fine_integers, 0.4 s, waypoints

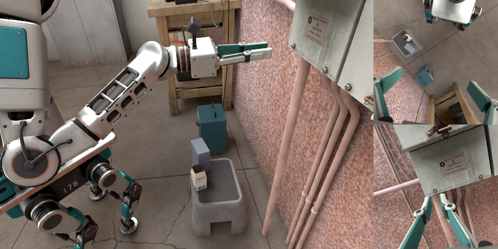R 449 -645 929, 72 -70 0, -69 -71 -11, 22. L 492 -56 1061, 0 0 -100, 0 100 0, 144. Camera -75 -892 1129, 56 58 -59, 67 -74 -9
44904,-64516,92906,17591,-8373,18414,2181,49198,-5596,106117,-10,31408,-3,14400

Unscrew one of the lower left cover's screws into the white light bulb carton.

48435,-67603,93192,17485,-8463,18333,2180,49202,-5604,106121,-9,31408,-3,14400
